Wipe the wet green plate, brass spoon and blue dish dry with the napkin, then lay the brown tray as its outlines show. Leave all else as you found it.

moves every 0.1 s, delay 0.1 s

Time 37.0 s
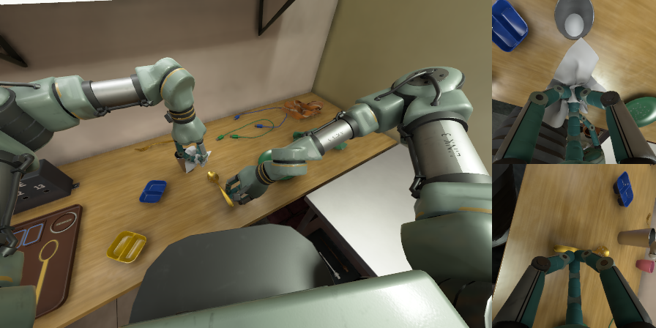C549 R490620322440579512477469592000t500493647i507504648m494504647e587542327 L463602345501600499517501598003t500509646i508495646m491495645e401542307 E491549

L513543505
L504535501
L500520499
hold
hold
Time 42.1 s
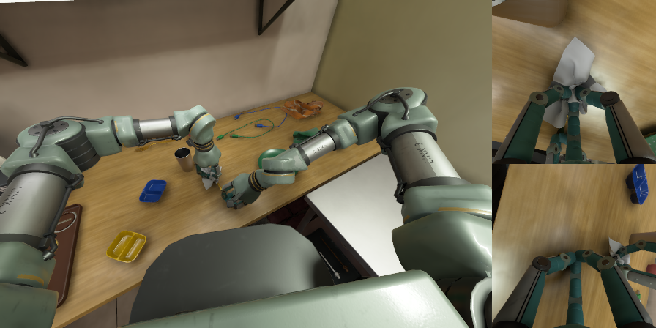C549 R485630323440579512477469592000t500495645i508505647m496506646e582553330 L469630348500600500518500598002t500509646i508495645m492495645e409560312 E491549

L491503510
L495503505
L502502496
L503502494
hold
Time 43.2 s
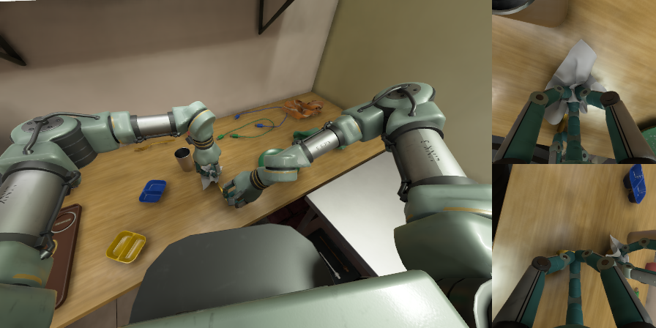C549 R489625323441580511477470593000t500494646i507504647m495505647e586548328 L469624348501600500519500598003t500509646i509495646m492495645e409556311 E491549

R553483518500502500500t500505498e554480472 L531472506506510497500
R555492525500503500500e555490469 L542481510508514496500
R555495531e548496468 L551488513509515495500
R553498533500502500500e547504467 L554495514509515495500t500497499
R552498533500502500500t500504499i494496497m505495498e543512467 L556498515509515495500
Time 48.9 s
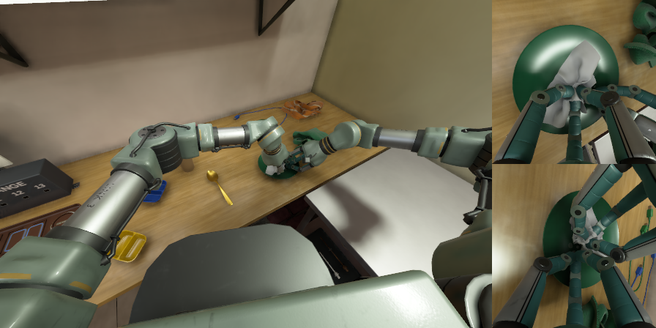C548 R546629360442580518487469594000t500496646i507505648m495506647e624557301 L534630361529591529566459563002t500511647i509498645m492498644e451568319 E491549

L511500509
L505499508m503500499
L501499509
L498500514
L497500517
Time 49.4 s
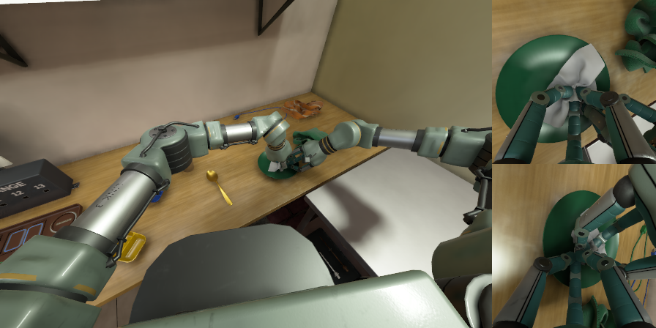C549 R546629360442580517487470594000t500496646i507505648m495506647e624557301 L537629366529592528566460563002t500510647i508497646m492496645e457567318 E491549

L497500514
L498500508
hold
hold
hold
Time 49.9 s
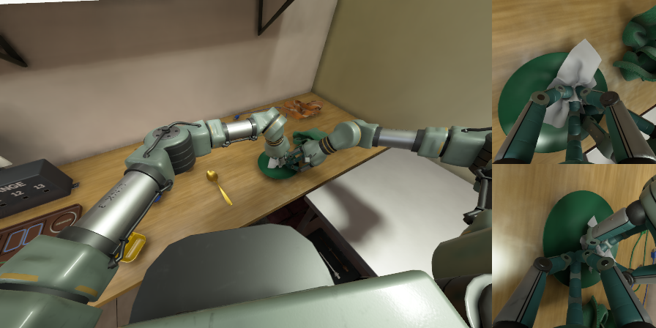C549 R546629360442580517487470594000t500496646i507505648m495506647e624557301 L536629370529591528566460563002t500510647i508497646m492496645e458567318 E491549

R502492499 L499486499
R504481498499500499500 L499470499
R507475497498502496500 L499451499i496501498m502501499
R506477495497504492500m507494496 L498441497t500496498i497501498
R501484497495507488500 L490438494499500501500
R494491499493508485500 L478445492
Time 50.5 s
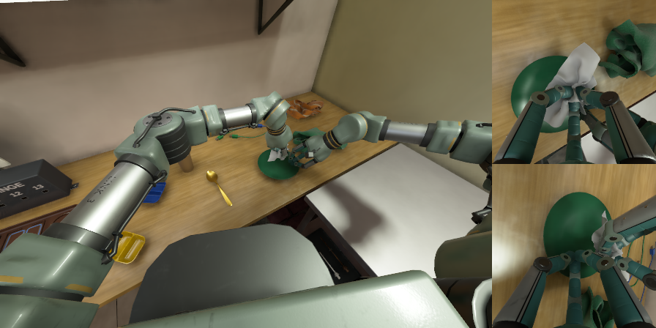C549 R548622359448584517488473596000t500495647i507504648m494505647e624551300 L536612369529591528566460563003t500510647i508496646m492496645e456554318 E491549

R487494502491509483500 L461461489498500502500
R484496504491510482500 L447477486497500503500
R480495505492510482500t500504498i493496497m505495497e458475535 L439489483496500503500
R478496505492510482500 L437495481496500503500
R477496505492510483500i493496496 L437498481497500503500
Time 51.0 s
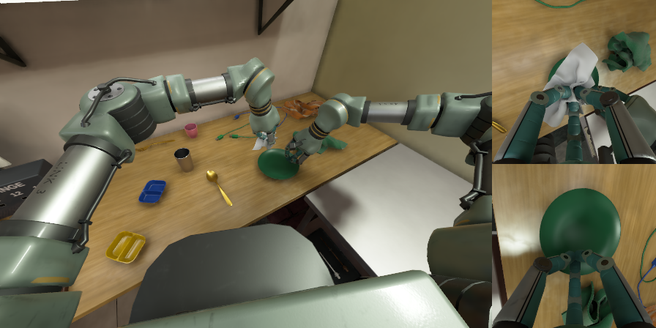C549 R544621360471595511496487599000t500494647i507504648m494505647e613543311 L518599364526593525567464564003t500510647i509496646m492495645e440545318 E491549

R477497506492510483500 L437499481497500504500
R479497505493509485500t500503498 L437499482496500504500
R482497504494508487500 L437499482496500504500t500495498i496502498e451500484
R489498502496505492500 L437499482496500504500t500496498
R495498500498502496500m505496497 L438499481496500504500i497501499
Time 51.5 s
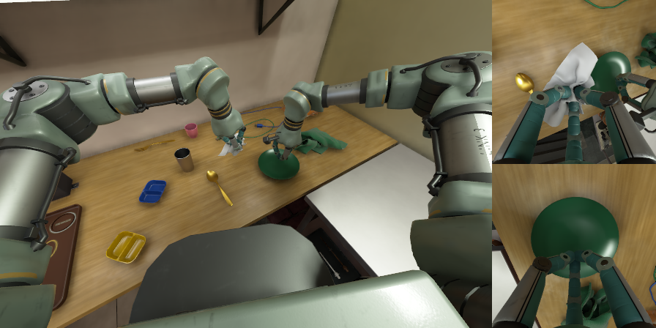C549 R535620363497600501510499600000t500494647i507504648m494505647e591535324 L490599357521596520569471566003t500510647i509496646m492495645e415543312 E491549

R499499498 L438498481496500504500
L438498481496500503500
L437498482497500503500
R500499499 L437499482497500504500
Ri494497497 L437499482496500504500
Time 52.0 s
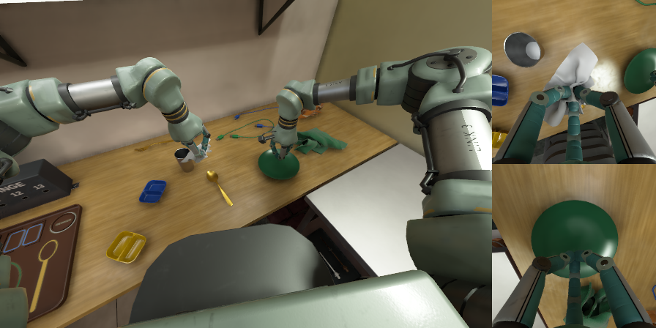C549 R534620363500600500511500599000t500493647i507504648m494505647e588535325 L458599348516598515571479568003t500509647i509496646m492495645e389541298 E491549

L438499482496500504500
L438499483496500504500
L438499482497500504500
L438498482497500504500
L438499482496500504500
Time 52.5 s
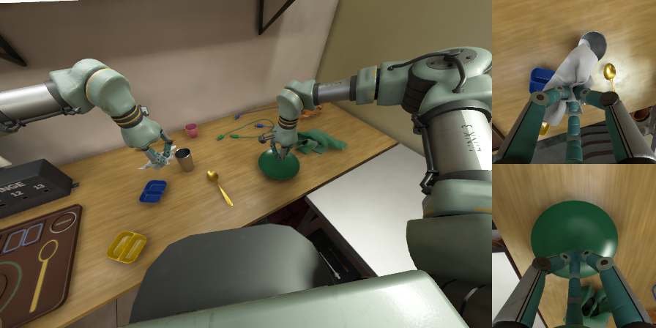C549 R534620363500600500511500599000t500493647i507504648m494505647e588535325 L432599341510599510572486568003t500509647i509496646m492495645e376540285 E491549

L438498482496500504500
L439499482496500504500
L439499482497500503500
L439501482497500503500
Rt500503498 L439505483497500504500
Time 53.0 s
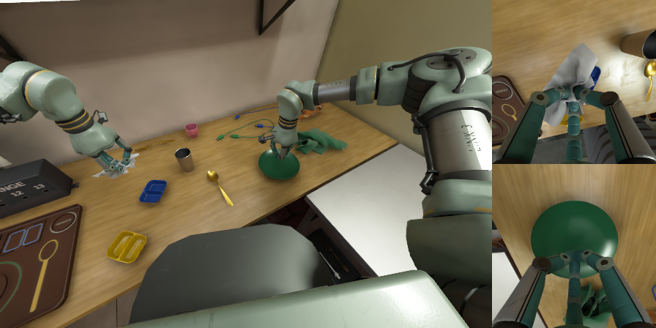C549 R534620363500600500511500599000t500493647i507504648m494505647e588535325 L400599332505600504572494569003t500509647i509496646m492495645e364540265 E491549

L442512483497500504500
Rm505497497 L456527487497500503500
L471542491498500503500
L487550495
L496549498
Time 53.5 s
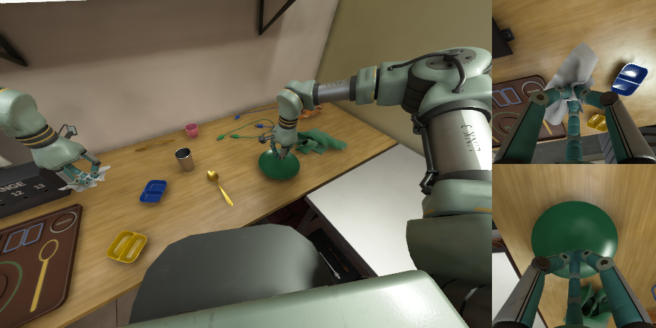C549 R535620363500600500511500599000t500493646i507504648m494505647e588535325 L379611327500600499572500569003t500509647i509496646m492495645e361546259 E491549

L501541499
L502533499
L501524499
L501517499
L501509499
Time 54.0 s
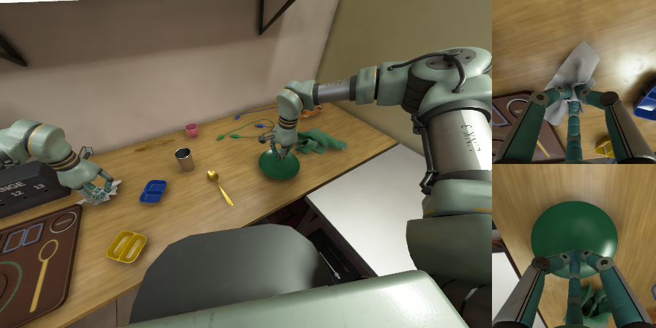C549 R535620363500600500511500599000t500493646i507504648m494505647e588535325 L378628326500600499572501569003t500509646i509496646m492495645e361553260 E491549

hold
hold
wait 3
R502499499 L502498499
L503498500
hold
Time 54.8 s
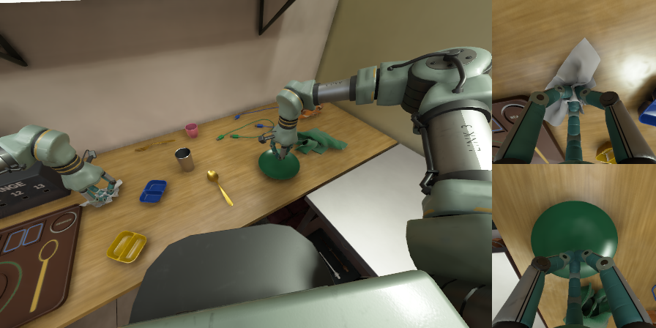C549 R535620363500600500511500599000t500493646i507504648m494505647e589535325 L378630326500600500572501569003t500509646i509496646m492495645e361554260 E491549

R502499499
L501498499
hold
hold
L504498503
L508499507
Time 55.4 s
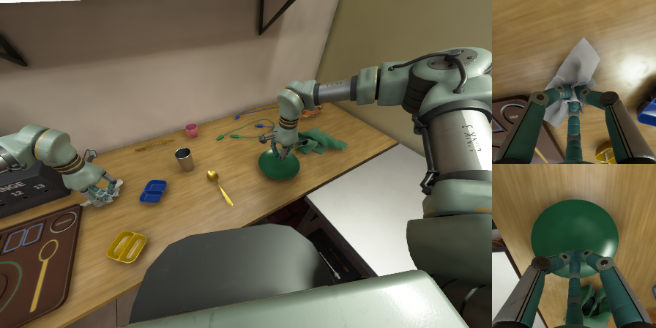C549 R535620363500600500511500599000t500493646i507504648m494505647e589535325 L378630327500600500572501569003t500509646i509496646m492495645e361553261 E491549

L512499511
L512499511
L508499507t500503500i503498500m496498501
Lt500516501i513492501m486492502
Lt500519500i520488501m480489501
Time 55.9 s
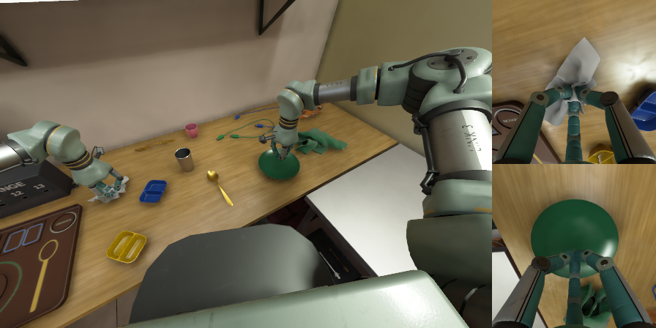C549 R535620363500600500511500599000t500493646i507504648m494505647e589535325 L382630331500600499572501569003t500510646i509495646m492495645e363554265 E491549

Lt500520500i518489501m482490501
Lt500513499
Lt500507500
hold
hold
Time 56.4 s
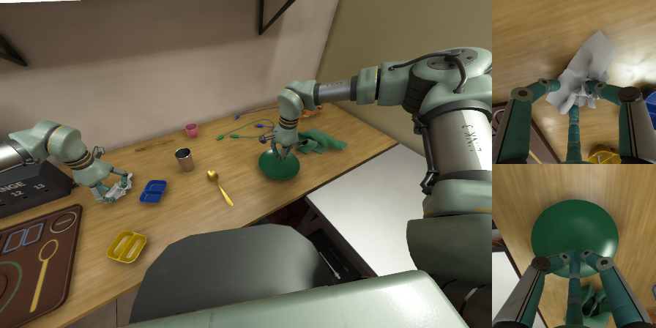C549 R535620363500600500511500599000t500493646i507504648m494505647e589535325 L382630331500600500572501569051t500534647i529483647m471483647e363554265 E491549

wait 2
L501492499
L501486499
L502478500e501489501
L505474499e502486503
L514473499500498500500
